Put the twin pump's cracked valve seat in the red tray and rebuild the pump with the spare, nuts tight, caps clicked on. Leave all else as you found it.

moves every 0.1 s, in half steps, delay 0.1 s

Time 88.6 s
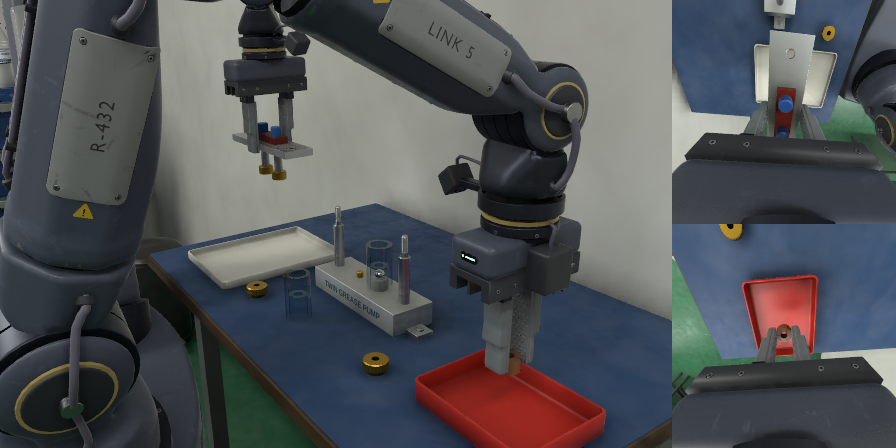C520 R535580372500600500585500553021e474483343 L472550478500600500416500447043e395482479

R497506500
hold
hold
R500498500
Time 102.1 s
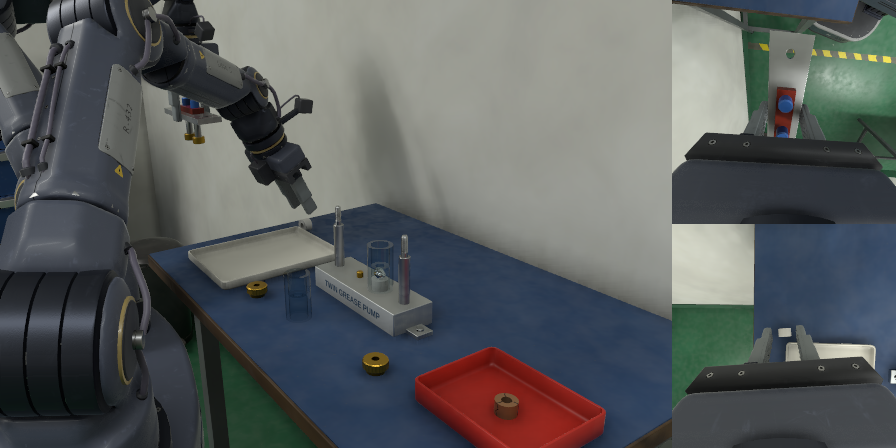C520 R483583507537588529561500421034e438505419 L431547534500600500416500446043e367498490

hold
R498498497
hold
R499500498
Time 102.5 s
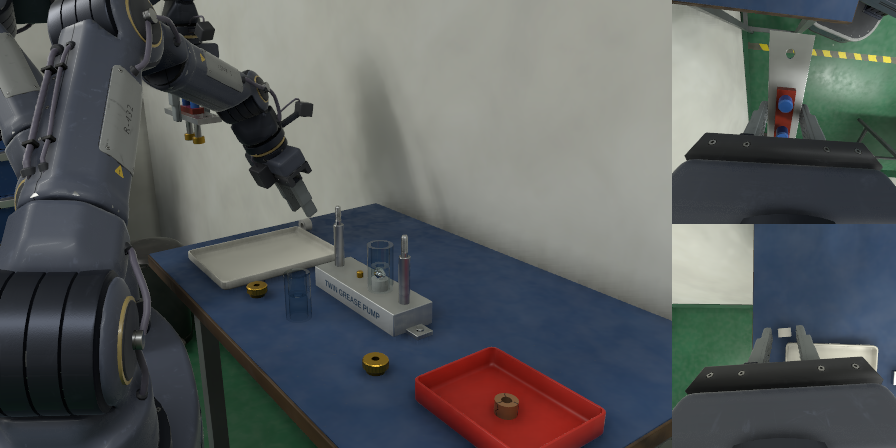C520 R483584506537588529561500421034e438505419 L431547534500600500416500446043e367498490

R500512497500502500500
R500526497
R500528497
R499520498
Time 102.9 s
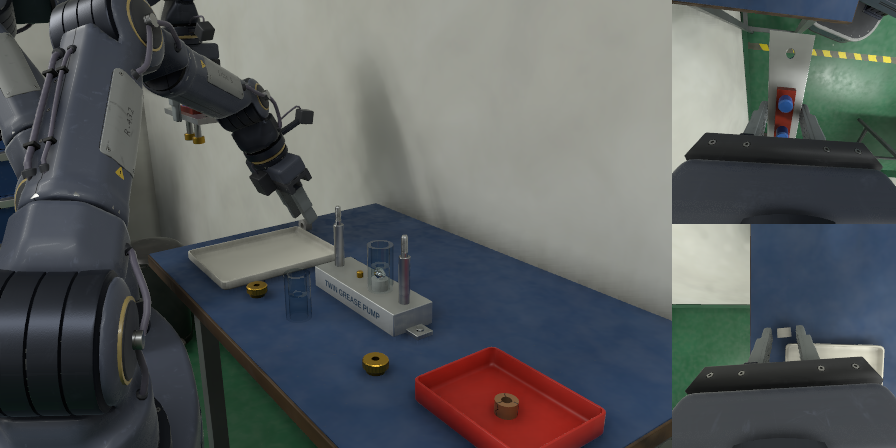C520 R483588506537588528561500421034e438507420 L431547534500600500416500446043e367498490

R499514498
R499508498
R499504496
hold
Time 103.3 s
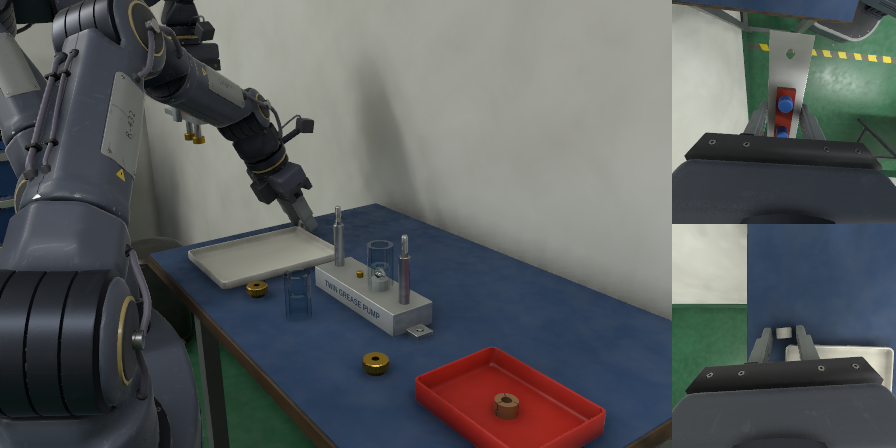C520 R483591506537588529561500421034e438508421 L431547534500600500416500446043e367498490

R499498498
hold
R499498498500500500481
hold
hold
